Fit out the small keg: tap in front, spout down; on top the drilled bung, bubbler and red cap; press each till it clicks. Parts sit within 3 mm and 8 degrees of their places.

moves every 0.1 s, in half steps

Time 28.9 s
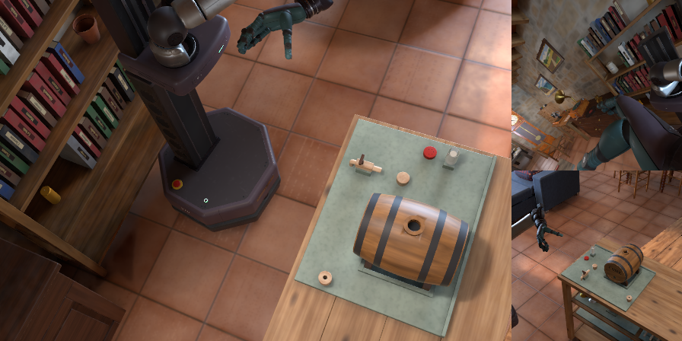C564 R464760448467519407406499533096t515488623i521606624m504606625r487607622l472604602e464794552

R496498499
Rm500498500
Ri498500500m500481499r500489501l500498501
Ri496500500m500456485r500458494l502476507
Ri495500500m502445462r502437467l506446496
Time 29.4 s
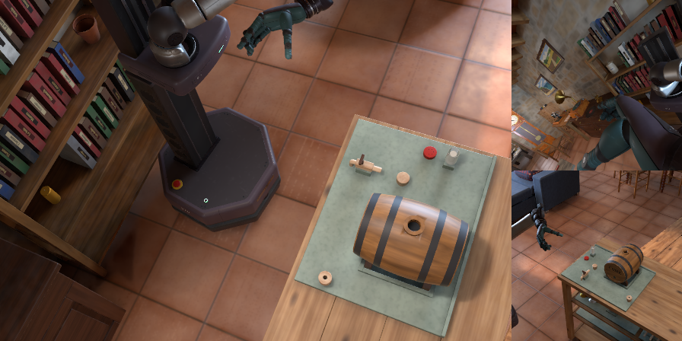C564 R464760448467519407406499533085t515488623i518605624m504571617r487576620l473588608e464794552

Rm502460457r503451448l507440468
R496500499i498500500m502484470l505463455
Rm501496488l501490465
Rm500499494l500500486
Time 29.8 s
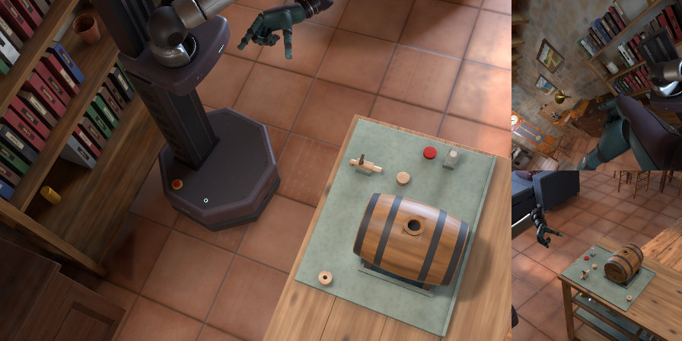C564 R464760448467519407406499533072t515488623i515605624m506544579r490540571l478538564e464794552

Rm500500495r500500495l500501494
B505499500
B518497500
B533493500
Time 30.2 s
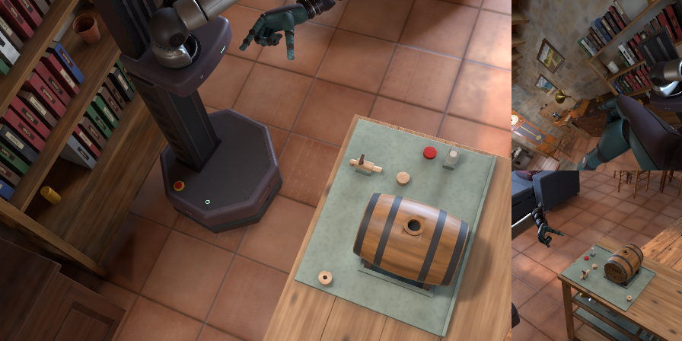C564 R466760445468519407406500533072t515488623i515606624m506544574r490540566l479539560e467794550

B544491500
B546491499
B541492499
B528494500
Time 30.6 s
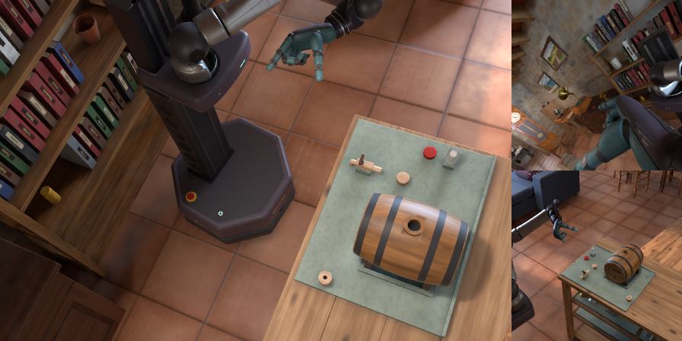C564 R482761430467519408406499533072t515488623i515606624m506544574r490540566l479539560e481794536

B511498501
hold
hold
hold
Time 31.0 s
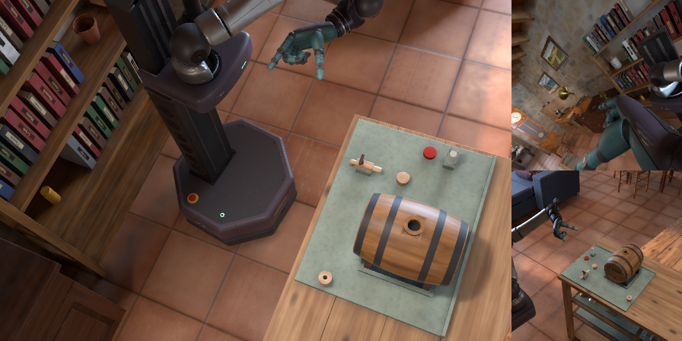C564 R481760431468519407406500533072t515488623i515606624m506544574r490540566l479539560e482794535

hold
hold
hold
hold
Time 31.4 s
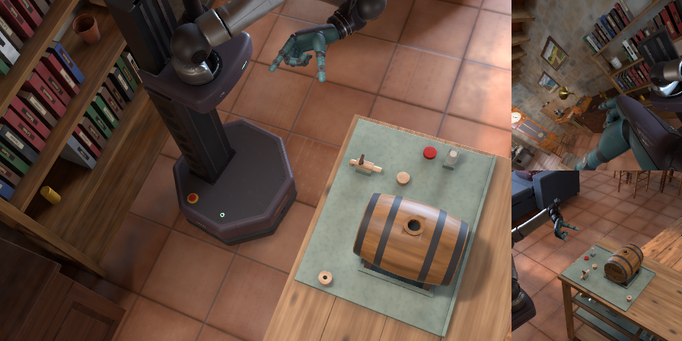C564 R482760430467519407406499533072t515488623i515606624m506544574r490540566l479539560e482794534

R498512500502494498500t500505501i500495501
R500528498507486497500t500512501i500489501
R504548499509476496500t500514501i500487501
R506562501513468497500t500513500i500486500
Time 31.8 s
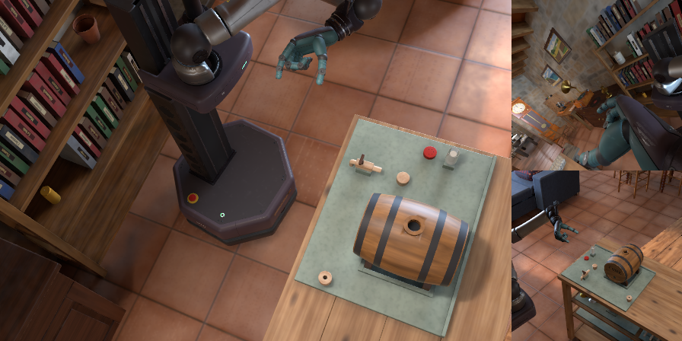C564 R483766430476523406403500524052t515501624i515593625m506544574r490540566l479539560e480795538

R510576500515462497500t500512500i500487500
R512586501517458498500t500513500i500487500
R513594499517458498500t500506500i500495500
R513596499516458499500t501521497i501480497m500500498r500501498l500500498
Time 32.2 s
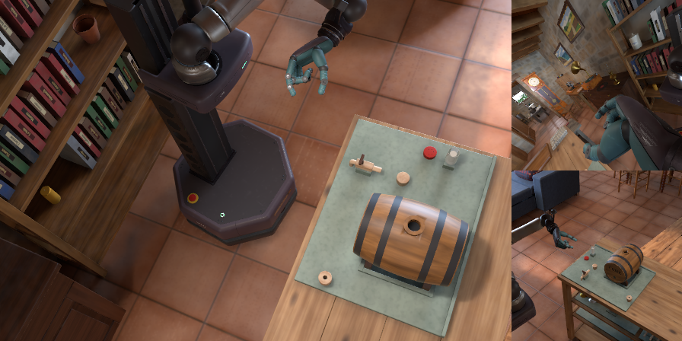C564 R486781430500532405400499500033t515513624i515579625m506544574r490540566l479539560e473797549

R513596499516458499500t500503500i500497500m500499500r500501500l501500500
R515594499518458502500i500500501m500500501
R513592497518458502500t499495501i499507501r500500501l500500501
R513590497518458504500
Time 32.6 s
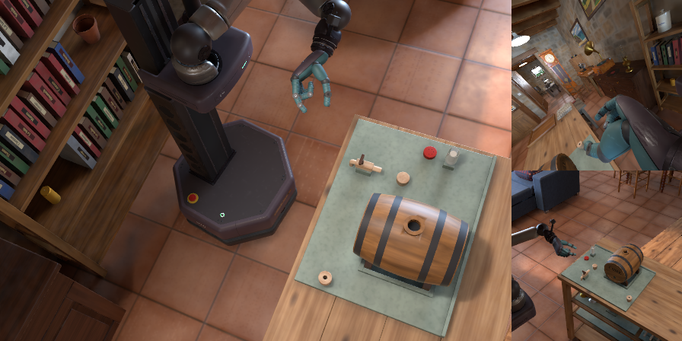C564 R490798430522542412403500475027t515517624i515576625m506544574r490541566l479539560e465797558

R513590497517458506500
R513590497517458506500
R513588497515458507500
R513588497515458507500
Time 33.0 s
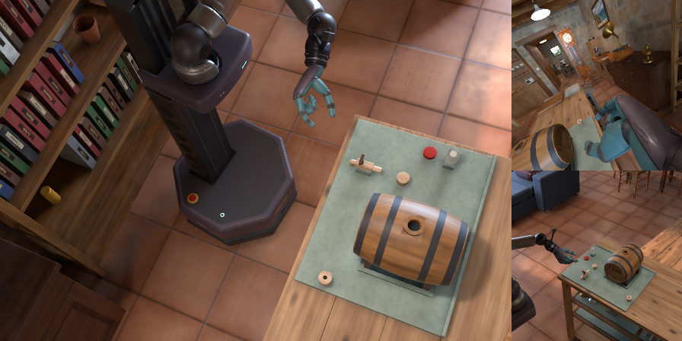C564 R494814430541551424412499452027t515518624i515576625m506544575r490541566l479539560e459793562

R515588495515458507500
R515590495516458510500
R516590493514458511500
R516590493514458511500
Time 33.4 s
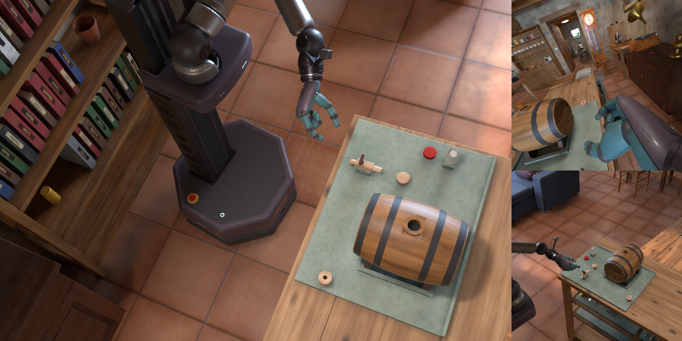C564 R498830429555559441427499432027t515518624i515577625m506544575r490541566l479539560e458784561

R516588493512458511500
R516588493512458513500
R518590494510458512500
R522590494509460514500
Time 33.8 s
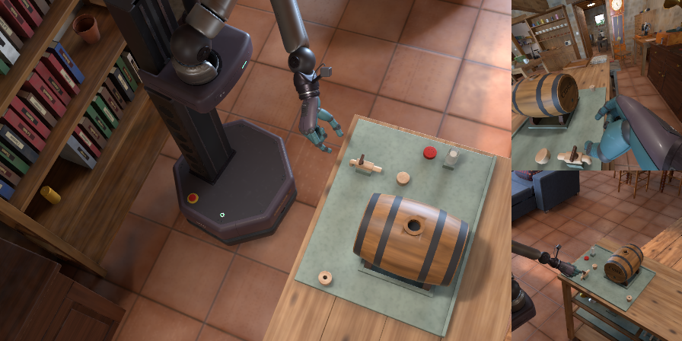C564 R501846429562567459446499416027t515518624i515577625m506544575r490541566l479539560e463771550

R526588493508464512500
R533584491508470510500
R534570487505480505500
R529554488
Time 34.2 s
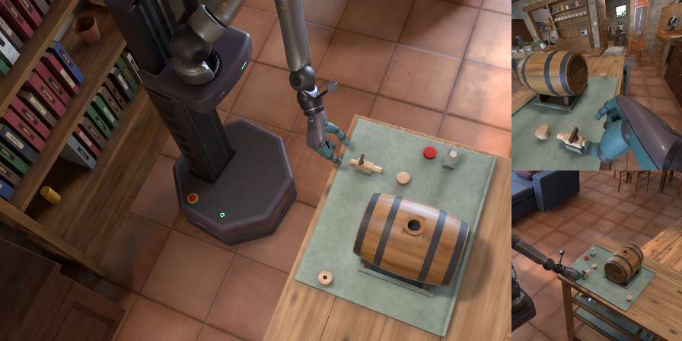C564 R507860428564572472460500408027t515518624i515577625m506544575r490541566l479539560e473767535

R516532491
hold
hold
hold
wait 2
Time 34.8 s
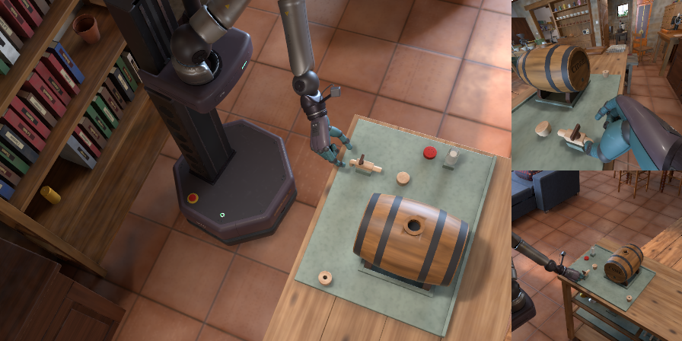C564 R509863427564572472461500408027t515518624i515577625m506544575r490541566l479539560e476770533

hold
R496496499
hold
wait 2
R511514498t500501500
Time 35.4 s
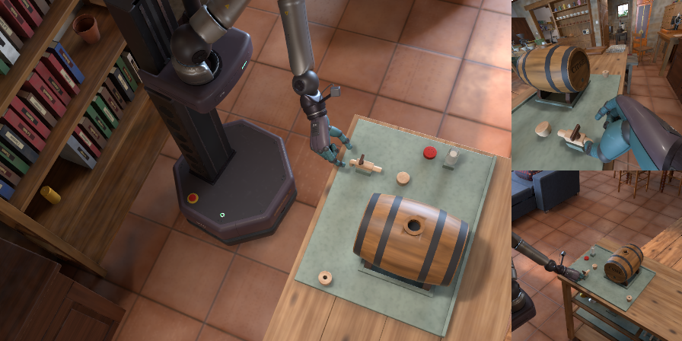C564 R509863427564572472461500408027t515518624i515577625m506544575r490541566l479539560e475770533

R527530498t501509499i501493499m500500499r500500499l500500499
R538544496500502500500t500502500i500497500m500500499r500499500l501500500
R540548494t501510498i501490499m500500499r500500499l500500499
R532542493t499497501i499501501m500500501r499500500l500500501
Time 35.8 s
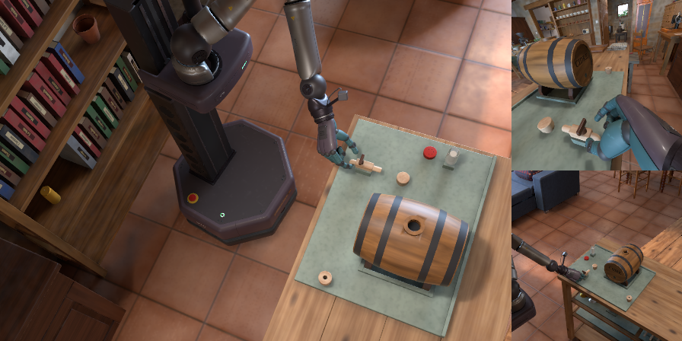C564 R514869426564572472460500408019t515523624i516571625m506544574r490540566l479539559e479778534

R522534493m500500501
R511520494r500500501
Rt500498500
hold
